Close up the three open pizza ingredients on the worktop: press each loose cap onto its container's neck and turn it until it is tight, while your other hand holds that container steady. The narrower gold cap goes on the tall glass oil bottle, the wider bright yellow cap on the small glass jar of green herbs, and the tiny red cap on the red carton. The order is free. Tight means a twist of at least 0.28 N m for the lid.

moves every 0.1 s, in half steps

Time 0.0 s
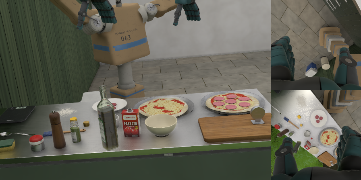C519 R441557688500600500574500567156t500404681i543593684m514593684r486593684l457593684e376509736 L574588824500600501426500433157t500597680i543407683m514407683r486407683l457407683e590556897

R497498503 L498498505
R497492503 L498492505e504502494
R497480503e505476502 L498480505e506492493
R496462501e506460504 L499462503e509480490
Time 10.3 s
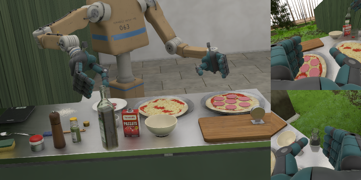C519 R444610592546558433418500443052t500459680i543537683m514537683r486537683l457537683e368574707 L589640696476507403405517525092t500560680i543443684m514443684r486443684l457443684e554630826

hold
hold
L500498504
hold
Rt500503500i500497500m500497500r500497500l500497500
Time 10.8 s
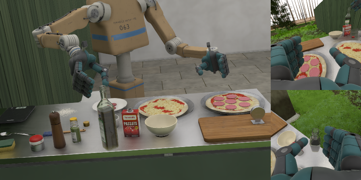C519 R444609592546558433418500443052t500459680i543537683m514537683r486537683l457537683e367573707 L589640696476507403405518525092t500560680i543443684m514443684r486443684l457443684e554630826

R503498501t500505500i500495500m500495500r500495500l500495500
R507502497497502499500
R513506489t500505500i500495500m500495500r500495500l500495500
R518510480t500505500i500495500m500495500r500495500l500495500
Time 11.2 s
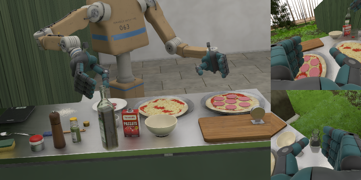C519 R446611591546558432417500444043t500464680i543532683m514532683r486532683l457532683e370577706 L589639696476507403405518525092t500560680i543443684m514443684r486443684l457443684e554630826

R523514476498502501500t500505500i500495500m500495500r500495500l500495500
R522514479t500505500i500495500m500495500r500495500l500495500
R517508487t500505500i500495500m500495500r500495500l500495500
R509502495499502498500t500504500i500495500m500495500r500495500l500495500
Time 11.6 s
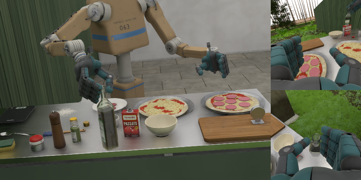C519 R450615585545558432417500444032t500469680i543526683m514526683r486526683l457526683e378585703 L589640696476507403405517525092t500560680i543443684m514443684r486443684l457443684e554630826

R503498501t500504500i500495500m500495500r500495500l500495500
Rt500504500i500495500m500495500r500501500l500495500
Rt500504500i500495500m500495500r500502500l500495500
Rt500504500i500495500m500495500l500495500
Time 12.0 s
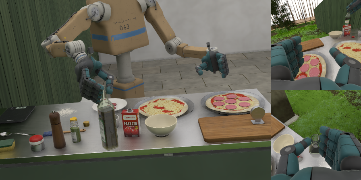C519 R451615585545557432416500445024t500472680i543522683m514522683r486522683l457522683e379586703 L589639696476507403405518525092t500560680i543443684m514443684r486443684l457443684e554630826

Rt500499500
Ri500495500m500495500l500499500
Ri500495500m500495500
Ri500495500m500495500
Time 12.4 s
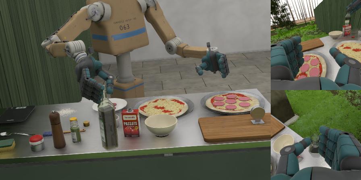C519 R451615585545557431416500445024t500471680i543521684m514521684r486521684l457521684e379586702 L589640696476507403405517525092t500560680i543443684m514443684r486443684l457443684e554630826

hold
Ri500494500m500494500l500501500
hold
hold
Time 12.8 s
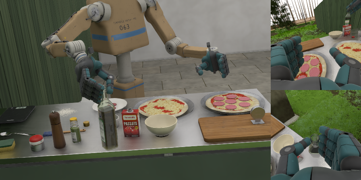C519 R451615585545557431416500445024t500471680i543520684m514520684r486520684l457520684e379586702 L589640696476507403405518525092t500560680i543443684m514443684r486443684l457443684e554630826

Rt500506498i500497499m500497499r500497499l500497499
Rt500516494i500493497m500493497r500493497l500493497
Rt500526490i500489496m500489496r500489496l500489496
R501494504t500527489i500488496m500488496r500488496l500488496
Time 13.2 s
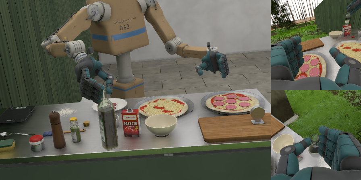C519 R450615585545557431416500445020t500473679i543519683m514519683r486519683l457519683e379586702 L589640696476507403405518525092t500560680i543443684m514443684r486443684l457443684e554630826

hold
R502494506499500498500t500524490m500488496r500488496l500488496
R502492506 L500494506t500503500i500497500m500497500r500497500l500497500
R502488506 L501488515498496505500
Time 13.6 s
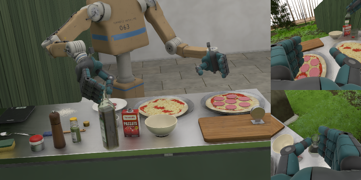C519 R451615585545557431416499445019t500474679i543519683m514519683r486519683l457519683e379586702 L589639696476507403405517525093t500561680i543442684m514442684r486442684l457442684e554630826

R504480505499500498500 L503482525496492512500
R515468505497498499500 L504476533496490517500
R530456506496496500500 L504472539496488518500
R546446509496494500500 L505474537496488518500
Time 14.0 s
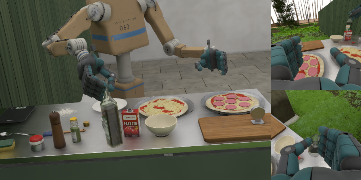C519 R453613584545557432417499444018t500474679i543519683m514519683r486519683l457518683e381585701 L590636701482503402402509519097t500563680i543440684m514440684r486440684l457440684e550634833

R561440509495492498500 L504480528495490515500
R578436514493490498500 L504488516496494508500
R590436518493488498500 L500496506
R599436525493488498500
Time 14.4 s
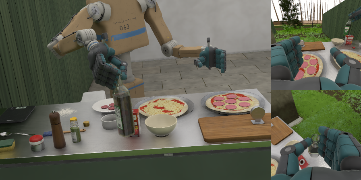C519 R468602586550554433421497439018t500474679i543519683m514519683r486519683l457519683e390587697 L591633706488500401401500512097t500563680i543440684m514440684r486440684l457440684e547636837

R603438536495488498500
R604446549497486497500
R599452559499486496500
R596462569500486496500
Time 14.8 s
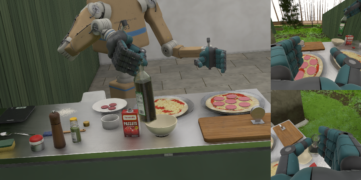C519 R494590595558552437428497431018t500474679i543519683m514519683r486519683l457519683e403590693 L591633705488500401401500512097t500563680i543440684m514440684r486440684l457440684e547637837

R594470574502486495500
R590482582502488495500 L499496503
R588490587502488495500
R587496589501488497500
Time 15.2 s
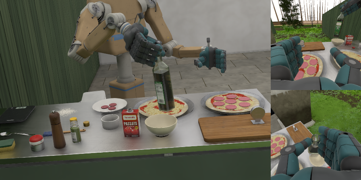C519 R514587611565552444434500425018t500474679i543519683m514519683r486519683l457519683e415596693 L591633705488500401401500512097t500563680i543440684m514440684r486440684l457440684e547637837

R586500594501486497500
R582504593501486497500
R582504593499488498500
R584504593500486500500
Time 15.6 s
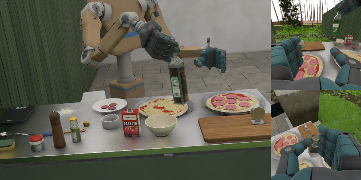C519 R533590631570551450441500419018t500474679i543519683m514519683r486519683l457519683e431606699 L591633705488500401401500512097t500563680i543440684m514440684r486440684l457440684e547637836

R586504594500484500500
R584504593500484500500
R584504593499482503500
R585502592499480503500
